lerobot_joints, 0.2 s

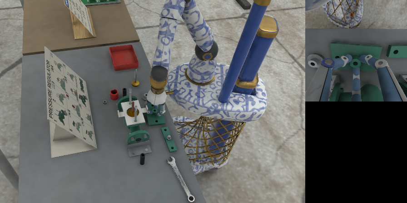R joints -7 27 52 132 -37 36 2, 262 262 32, 0 0 -100, 10 100 0, 22, tips 0 -20 147, 14 10 147, -17 11 146. Torso joints 527. Base. Camera 221 1095 1063, 4 -65 -76, -99 -14 7
{"j1.pos": -6.6, "j2.pos": 26.9, "j3.pos": 51.9, "j4.pos": 132.5, "j5.pos": -37.2, "j6.pos": 35.8, "j7.pos": 2.4, "grip.pos": 16, "thumb_x.pos": 0.0, "thumb_y.pos": -20.4, "thumb_z.pos": 146.8, "index_x.pos": 14.4, "index_y.pos": 9.9, "index_z.pos": 147.2, "middle_x.pos": -16.7, "middle_y.pos": 10.6, "middle_z.pos": 146.4, "t1.pos": 527.4, "forward.pos": 0.0, "left.pos": 0.0, "turn_left.pos": 0.0}

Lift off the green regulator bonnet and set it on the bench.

{"j1.pos": -5.4, "j2.pos": 26.3, "j3.pos": 53.1, "j4.pos": 132.2, "j5.pos": -35.9, "j6.pos": 36.7, "j7.pos": 1.1, "grip.pos": 17, "thumb_x.pos": 0.0, "thumb_y.pos": -21.4, "thumb_z.pos": 145.8, "index_x.pos": 14.6, "index_y.pos": 10.4, "index_z.pos": 146.9, "middle_x.pos": -17.0, "middle_y.pos": 11.0, "middle_z.pos": 146.0, "t1.pos": 527.3, "forward.pos": 0.1, "left.pos": 0.0, "turn_left.pos": 0.0}
